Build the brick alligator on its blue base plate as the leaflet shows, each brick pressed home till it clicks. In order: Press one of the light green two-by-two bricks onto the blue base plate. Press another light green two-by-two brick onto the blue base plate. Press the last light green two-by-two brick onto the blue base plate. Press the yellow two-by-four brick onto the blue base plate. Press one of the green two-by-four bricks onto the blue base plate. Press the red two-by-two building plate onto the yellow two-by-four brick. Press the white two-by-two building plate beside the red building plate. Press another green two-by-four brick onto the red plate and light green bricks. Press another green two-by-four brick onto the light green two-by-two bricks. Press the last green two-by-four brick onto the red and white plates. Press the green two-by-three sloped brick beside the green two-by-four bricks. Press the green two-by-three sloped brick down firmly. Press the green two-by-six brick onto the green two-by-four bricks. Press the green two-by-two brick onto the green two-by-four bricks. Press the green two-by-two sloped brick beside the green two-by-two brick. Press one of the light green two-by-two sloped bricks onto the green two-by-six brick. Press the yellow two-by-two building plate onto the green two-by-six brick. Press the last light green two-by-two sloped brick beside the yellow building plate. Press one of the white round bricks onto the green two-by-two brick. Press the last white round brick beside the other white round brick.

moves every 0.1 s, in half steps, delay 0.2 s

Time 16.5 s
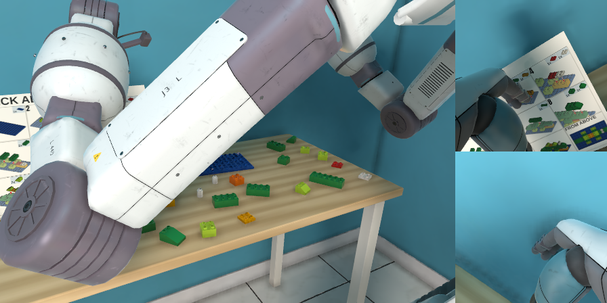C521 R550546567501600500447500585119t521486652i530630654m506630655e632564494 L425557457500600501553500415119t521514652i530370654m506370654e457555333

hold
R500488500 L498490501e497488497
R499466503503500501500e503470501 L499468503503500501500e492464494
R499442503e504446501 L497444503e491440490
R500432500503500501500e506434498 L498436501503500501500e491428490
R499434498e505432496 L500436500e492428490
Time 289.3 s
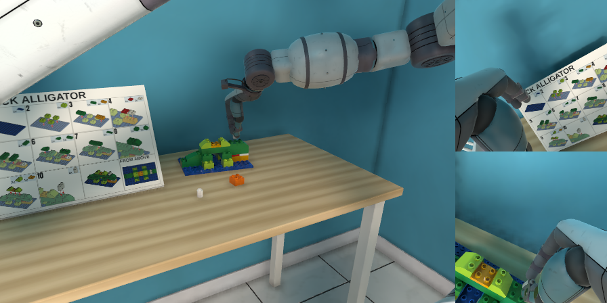C521 R508588519499600505470494595000t521544653i524573654m509555579e630513479 L397515419500600501553501415119t521514652i530370654m506370654e429518299

Rt505520493
hold
hold
R499502496497500499500
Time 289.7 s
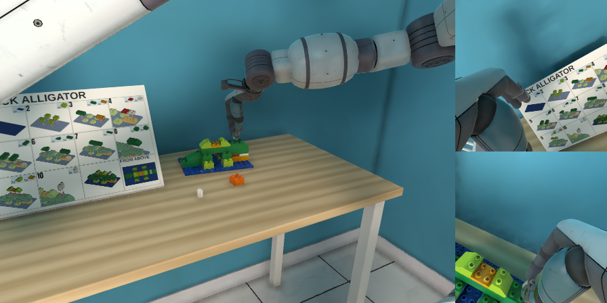C521 R508588519498600506470494595000t521544653i524573654m509555579e630513479 L397515419500600501553501415119t521514652i530370654m506370654e429518299

R498506492493500498500
R499506496
R501506502
R499504503
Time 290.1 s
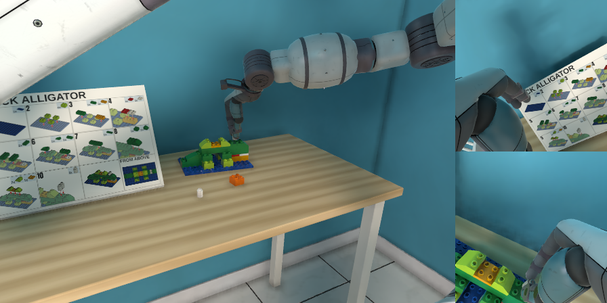C521 R507588518499600503470497595000t521544653i524573654m509555579e629513479 L397515419500600501553501415119t521514652i530370654m506370654e429518299

R499504503
R501502502
R504504501
R503504501
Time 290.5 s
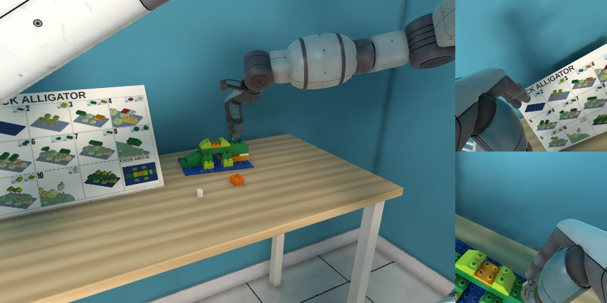C521 R507589519499600503470497595000t521544653i524573654m509555579e629513478 L397515419500600501553501415119t521514652i530370654m506370654e429518299

R499504503
R501506502
R503506501
hold
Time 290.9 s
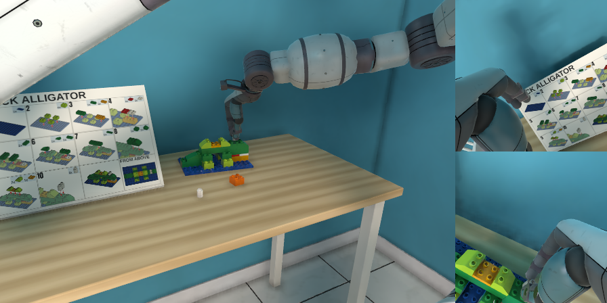C521 R507589519499600503470497595000t521544653i524573654m509555579e629513478 L397515419500600501553501415119t521514652i530370654m506370654e429518299

R501508502
R500508500
hold
R499506498
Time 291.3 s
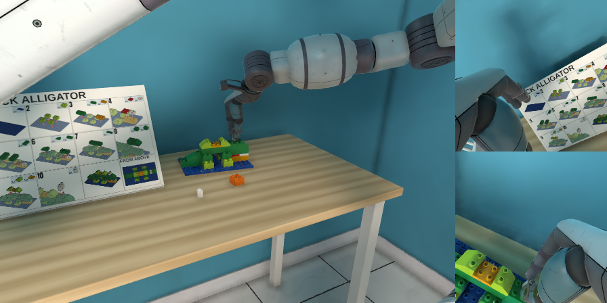C521 R508589519499600503470497595000t522544653i524573654m509555579e629513478 L397515419500600501553501415119t521514652i530370654m506370654e429518299

R499508498
hold
hold
hold
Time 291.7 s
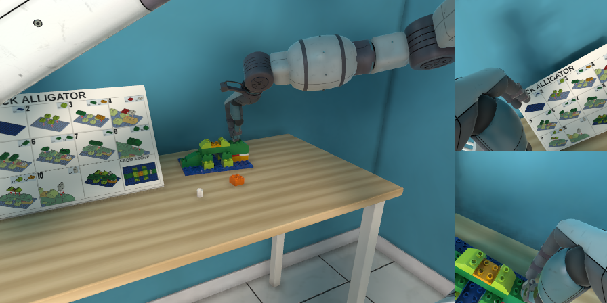C521 R508590519499600503470497595000t521544653i524573654m509555579e629514478 L397515419500600501553501415119t521514652i530370654m506370654e429518299

R500502500
R500498500
R500492500
R500486500
R500486500
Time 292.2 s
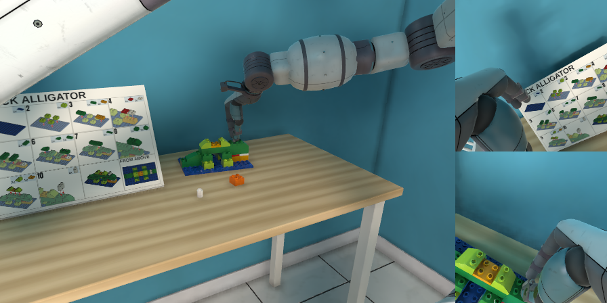C521 R508590519499600503470497595000t521544653i524573654m509555579e629514478 L397515419500600501553501415119t521514652i530370654m506370654e429518299

hold
hold
hold
R499494498501500497500
R499488496505500496500
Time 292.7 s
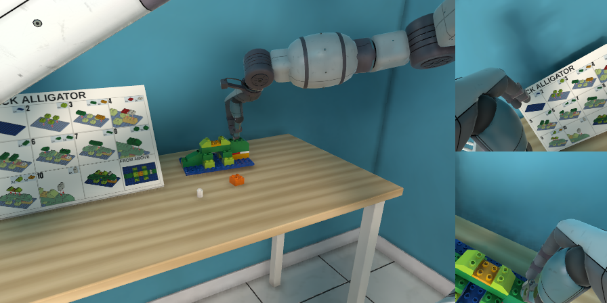C521 R508588519499600503470497595000t522544653i524573654m509555579e629513478 L397515419500600501553501415119t521514652i530370654m506370654e429518299

R496488495
R498496494
hold
R500504500
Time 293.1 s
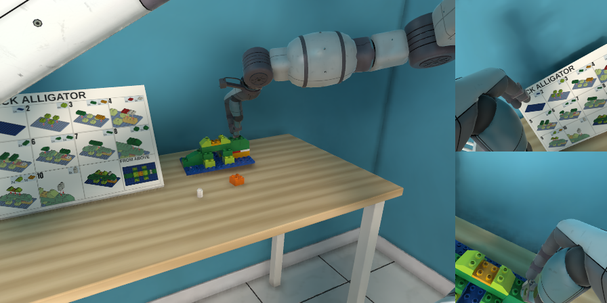C521 R508587518501600505470496595000t522544653i524573654m509555579e629513479 L397515419500600501553501415119t521514652i530370654m506370654e429518299

R499504503
R499504503
R503502501
R504502501
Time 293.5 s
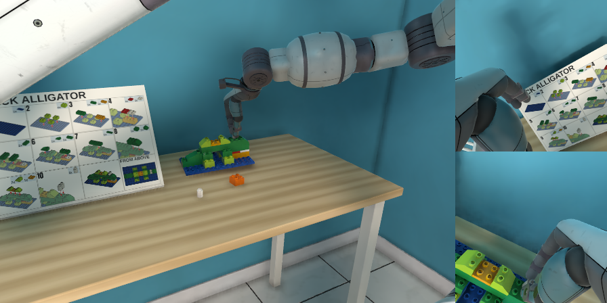C521 R507587518501600505470496595000t522544653i524573654m509555579e628513479 L397515419500600501553501415119t521514652i530370654m506370654e429518299

R503502501
R499502503
hold
R502500499
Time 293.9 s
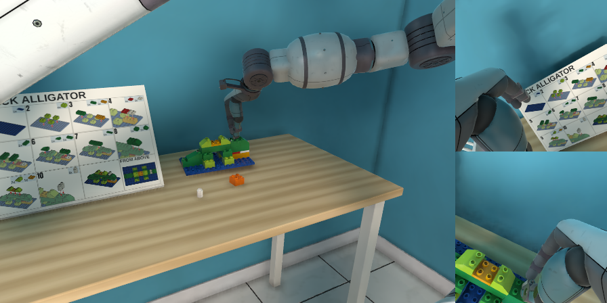C521 R508588519501600505470496595000t522544653i524573654m509555579e629513478 L397515419500600501553501415119t521514652i530370654m506370654e429518299

R502500499
Re499494504
R500502500
R499502498
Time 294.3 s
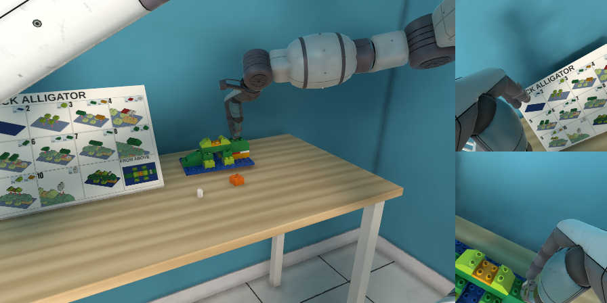C521 R508588519501600505470496595000t522544653i524573654m509555579e629514478 L397515419500600501553501415119t521514652i530370654m506370654e429518299

R497504499
R497504499
hold
hold
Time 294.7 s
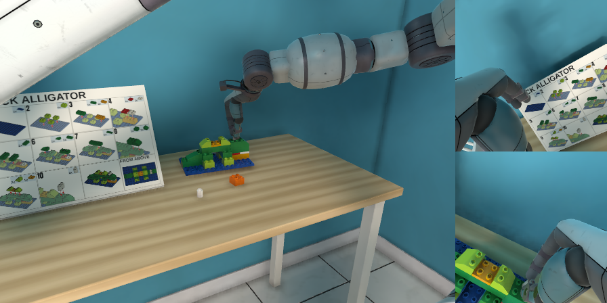C521 R508589519501600505470496595000t522544653i524573654m509555579e628513479 L397515419500600501553501415119t521514652i530370654m506370654e429518299

hold
R502508499
R502514499
R500512500
R500506500
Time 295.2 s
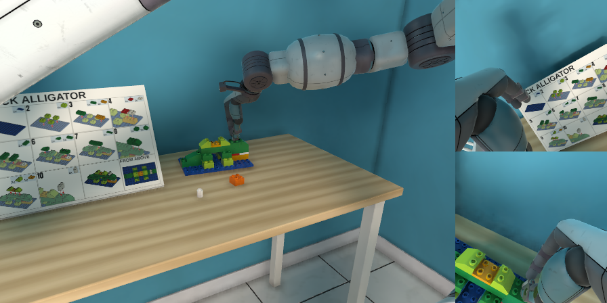C521 R508589519501600505470496595000t522544653i524573654m509555579e628514479 L397515419500600501553501415119t521514652i530370654m506370654e429518299

hold
hold
R500510500
R500514500
hold
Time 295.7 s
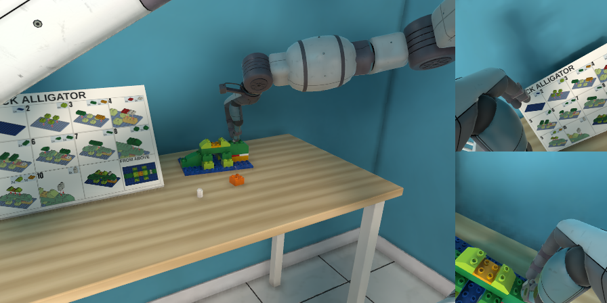C521 R508590519501600505470495595000t521544653i524573654m509555579e628514478 L397515419500600501553501415119t521514652i530370654m506370654e429518299

hold
hold
hold
R500506500t504515495i502486495
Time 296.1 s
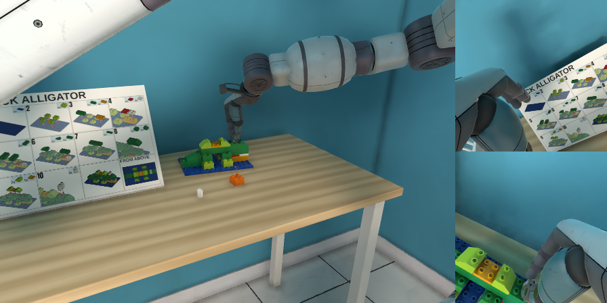C521 R508590518501600505470495595000t521544653i524573654m509555579e628514478 L397515419500600501553501415119t521514652i530370654m506370654e429518299

R500502500500500500500t502505499i501495499
R500500500t500499500i500500499
Ri500501500
hold
R500500500t500499500
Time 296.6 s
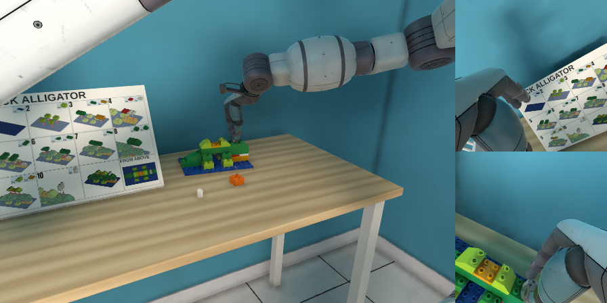C521 R508590518501600505470495595001t521543653i524574655m509555579e628514478 L397515419500600501553501415119t521514652i530370654m506370654e429518299

R500496500t500497500i499502500
R500490500t500492500i499507500m500499503
R499470496500496500500t501492500i499509500m500500505
R495456485500492500500i499505500m500497507e510476511
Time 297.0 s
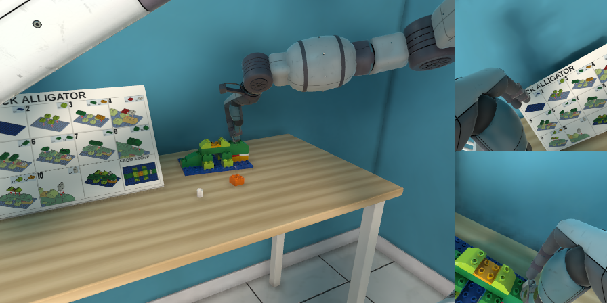C521 R507590518501600505470495595004t521541653i524576655m509555579e628514478 L397515419500600501553501415119t521514652i530370654m506370654e429518299

R484462457500480500500m500500508
R472480427500468500500
R467496412500460500500m500501505
R464500411498460501500e503498501
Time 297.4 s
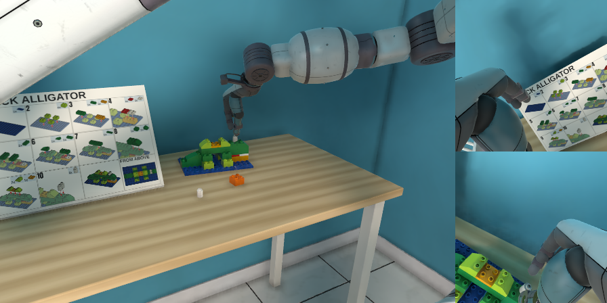C521 R506583515500600506464495593014t522534653i523583655m509553586e630511480 L397515419500600501553501415119t521514652i530370654m506370654e429518299

R465504413498460501500m499500503e498496501
R465508413499460503500e494498500
R465514413499460503500
R464516411498460501500
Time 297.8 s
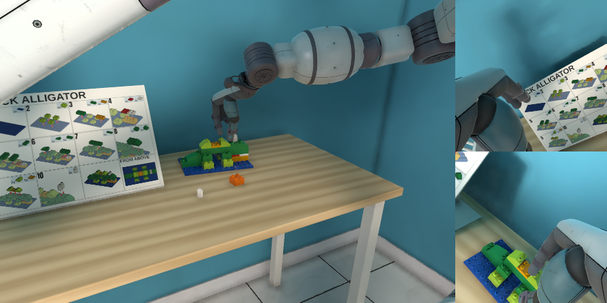C521 R499582497498600506439495579015t522533653i523583655m509554592e630511480 L397515419500600501553501415119t521514652i530370654m506370654e429518299

R465518413498460501500
R466520414498458501500e479502501
R466528416498460501500e475502502
R468534420496460501500e471504501
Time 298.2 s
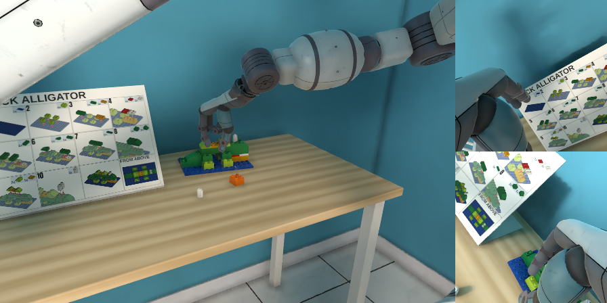C521 R492585479497600505420494559015t522533653i523583655m508554592e627512479 L397515419500600501553501415119t521514652i530370654m506370654e429518299

R471544430496462501500e472508497
R475548443499466503500e473508496
R485548467499476503500
R495542485498484501500
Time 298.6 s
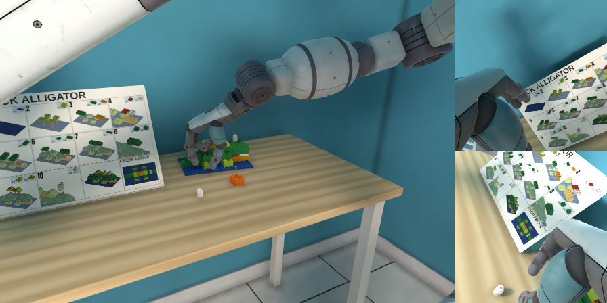C521 R485592462495600502406495534015t522533653i523583655m508554592e622513479 L397515419500600501553501415119t521514652i530370654m506370654e429518299

R499526498
hold
hold
R501502502
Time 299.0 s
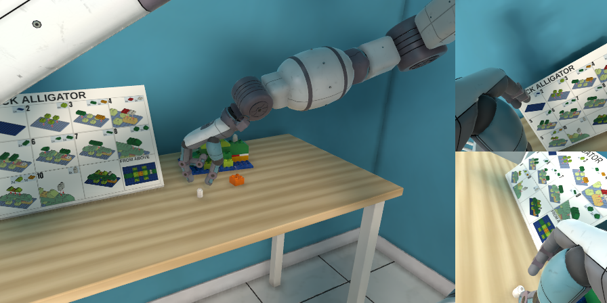C521 R483600457494600501403494522015t522533653i523583655m508554592e618514478 L397515419500600501553501415119t521514652i530370654m506370654e429518299

hold
hold
R499514498
R498528494
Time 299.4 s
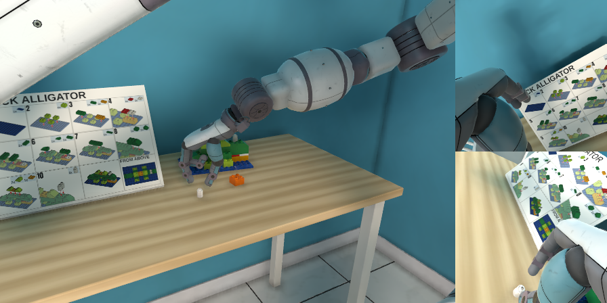C521 R483601457494600501403494522015t522533653i523583655m508554592e619515478 L397515419500600501553501415119t521514652i530370654m506370654e429518299

R500532494
R499524496
R500516500
R500512500
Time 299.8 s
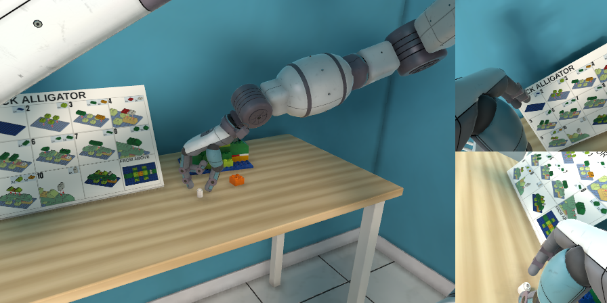C521 R483605456495600501403495522015t522533653i523583655m508554592e618517477 L397515419500600501553501415119t521514652i530370654m506370654e429518299

hold
R500502500
hold
hold
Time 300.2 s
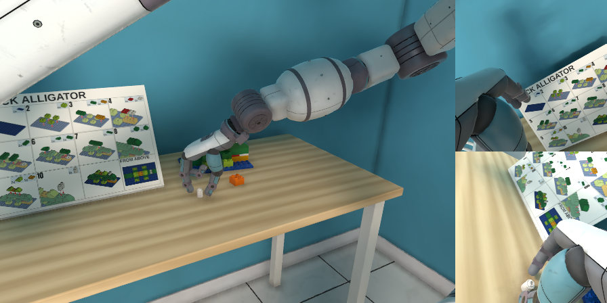C521 R483607456494600501403494522015t522533653i523583655m508554592e618519476 L397515419500600501553501415119t521514652i530370654m506370654e429518299

Rt500502500i501497500
Rt500504500i501496500
Ri501496500
Rt500503500i500496500
Rt500503500i500496500
Ri500496500
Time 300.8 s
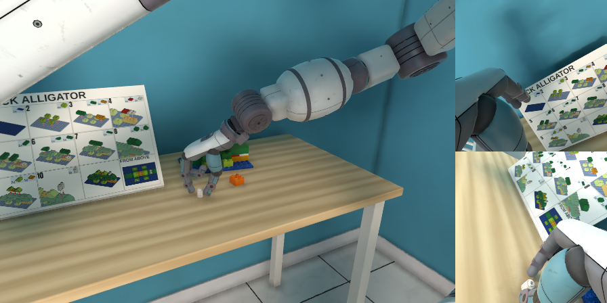C521 R483607457494600501403494522010t522537653i524579655m508554592e618519476 L397515419500600501553501415119t521514652i530370654m506370654e429518299

Rt499503500i500496500
Rt499503500i500496500
Rt500503500i501496500
Rt500499500i500499500
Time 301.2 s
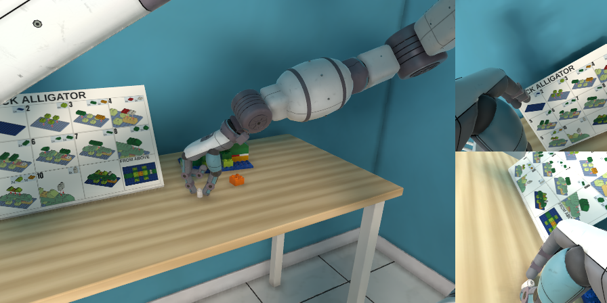C521 R483607456494600501403494522004t521540653i524575655m508554593e618519476 L397515419500600501553501415119t521514652i530370654m506370654e429518299

Rt501507498i501492497m500500498
Rt501515495i502485494m501500496
Rt502520493i503481493
Rm500500496
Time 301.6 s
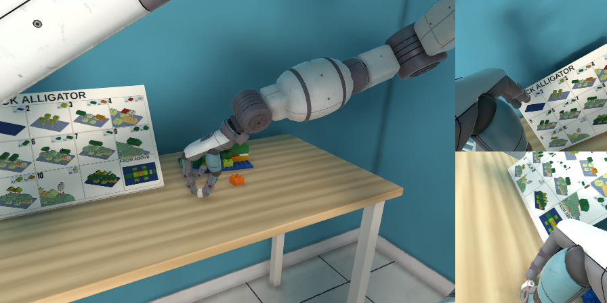C521 R483607456494600501403494522002t521541653i524572654m508554591e618519476 L397515419500600501553501415119t521514652i530370654m506370654e429518299

R500496500t503519494m500500496
R500490500m500500496
R501474502500498500500m500500496e501480510
R501454502500496500500e504466518
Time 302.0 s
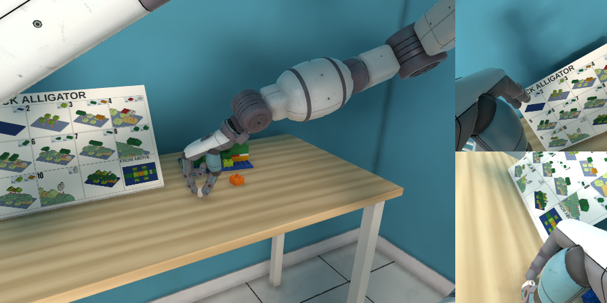C521 R483607456494600501403494522000t521542652i524571654m509554586e618519476 L397515419500600501553501415119t521514652i530370654m506370654e429518299

R506434519500492500500m500500496e510444530
R519426540500484500500e522422541
R531426568500478500500m500501497e530402547
R539436586498476501500e531390544
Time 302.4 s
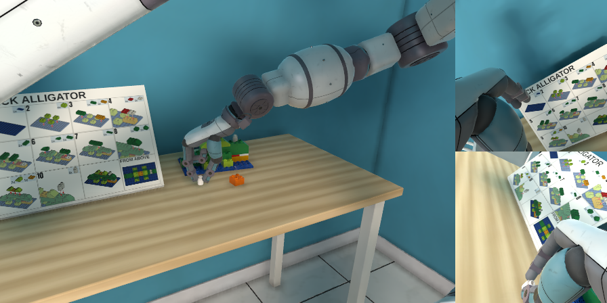C521 R484597459494600501402494518000t521542652i524571654m509555581e619512479 L397515419500600501553501415119t521514652i530370654m506370654e429518299

R544452595497476499500
R546462601497478499500
R543468600499478498500
R541476598500478500500
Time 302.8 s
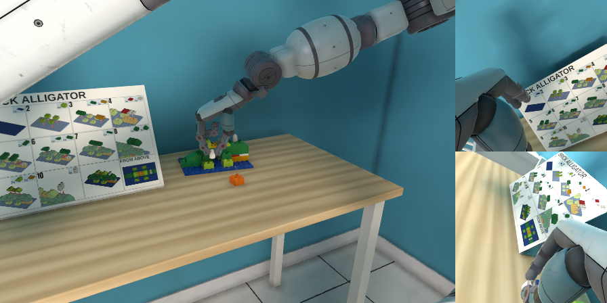C521 R492585475494600500400494501001t521542652i524571654m509555579e625492488 L397515419500600501553501415119t521514652i530370654m506370654e429518299

R541482598500480500500
R543488600498480501500
R544490597497478499500
R542498591500478500500
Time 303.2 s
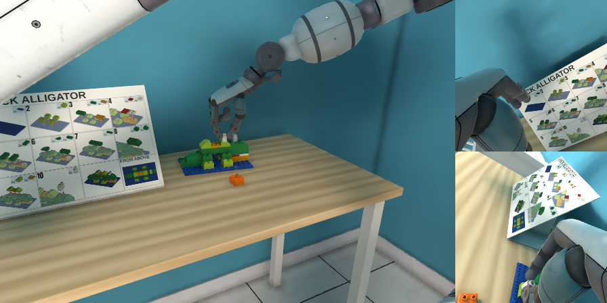C521 R500581495494600500401494486001t521542652i524571654m509555579e629480491 L397515419500600501553501415119t521514652i530370654m506370654e429518299

R534504577500482500500
R521518552502488499500e492522494
R509524527502494499500e487514498
R502520508
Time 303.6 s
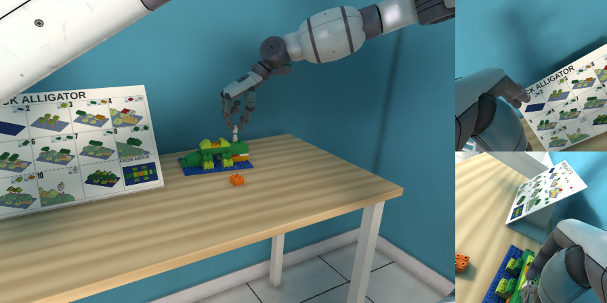C521 R508581513494600498404493472001t521542652i524571654m509555579e634487489 L397515419500600501553501415119t521514652i530370654m506370654e429518299

R503512501
R501502502
hold
hold
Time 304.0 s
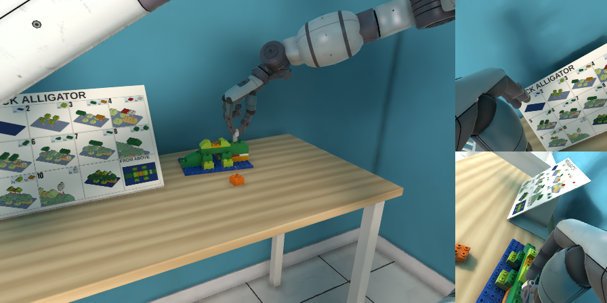C521 R509584514494600498405494471001t521542652i524571654m509555579e632489488 L397515419500600501553501415119t521514652i530370654m506370654e429518299

R500500500
hold
hold
R503500497
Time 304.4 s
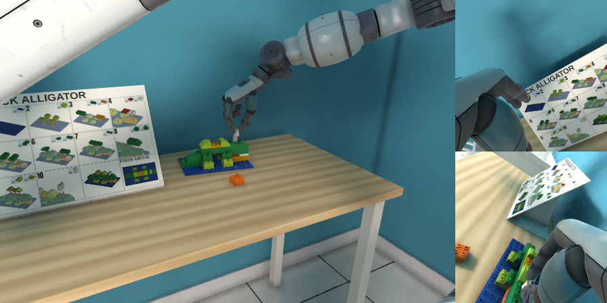C521 R509584515494600498405494471001t521542652i524571654m509555579e632489488 L397515419500600501553501415119t521514652i530370654m506370654e429518299

R505502496
R503510497
R501518497t504519494m500500499
R502520499
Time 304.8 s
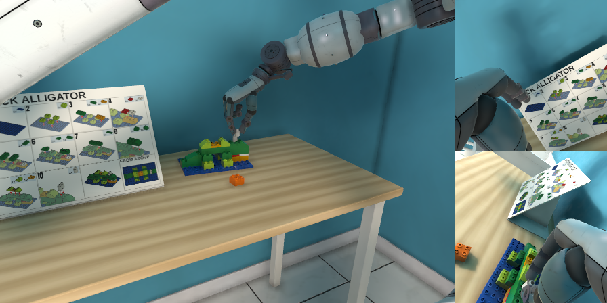C521 R510584514494600499405494471001t521542652i524571654m509555579e633489488 L397515419500600501553501415119t521514652i530370654m506370654e429518299

R504514501
R503510501
R500508500
R496506501
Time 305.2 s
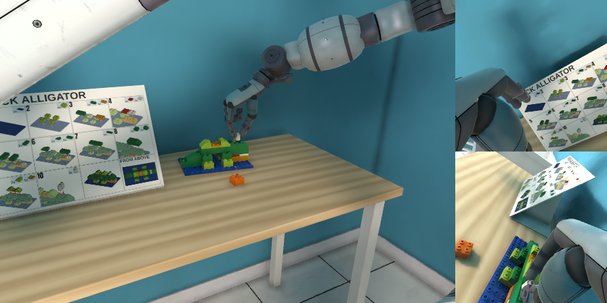C521 R510588514494600498405494471001t522542652i524572654m509555579e633491488 L397515419500600501553501415119t521514652i530370654m506370654e429518299

R496504499
R498502501
R501502502
R499502503
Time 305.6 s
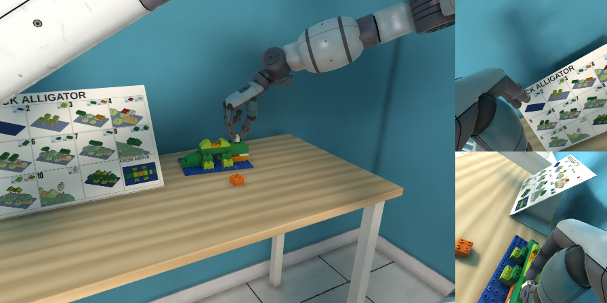C521 R510589514494600498405494471001t522542652i524572654m509555579e632492487 L397515419500600501553501415119t521514652i530370654m506370654e429518299

R497502499
hold
R500502500
hold
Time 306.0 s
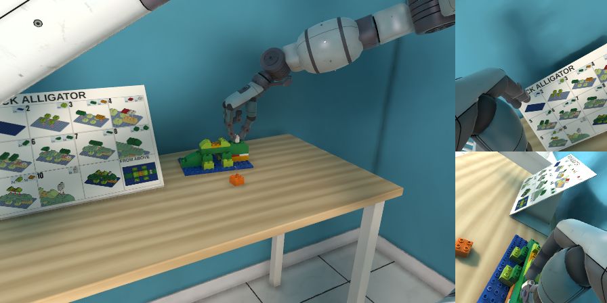C521 R509589514494600498405494471001t522542652i524572654m509555579e631493487 L397515419500600501553501415119t521514652i530370654m506370654e429518299

R498502501
R500502500
R502504499
R502506499
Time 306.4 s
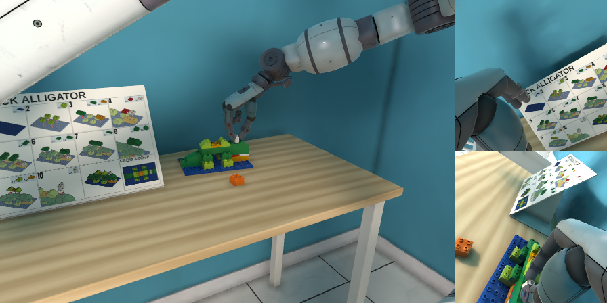C521 R509589514494600498405494471001t522543652i524572654m509555579e631493487 L397515419500600501553501415119t521514652i530370654m506370654e429518299

R502508499
hold
hold
hold
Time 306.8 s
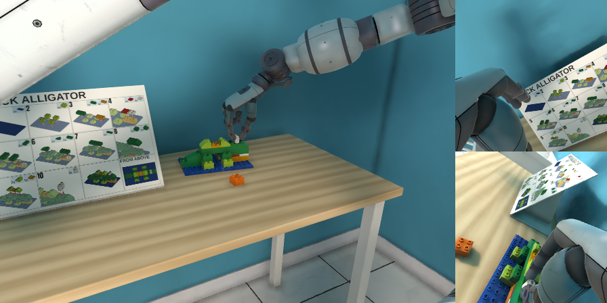C521 R509590514494600498405494471001t522543652i524572654m509555579e631493487 L397515419500600501553501415119t521514652i530370654m506370654e429518299

R500500500
R500496500
R502490499
R502484499e503484503
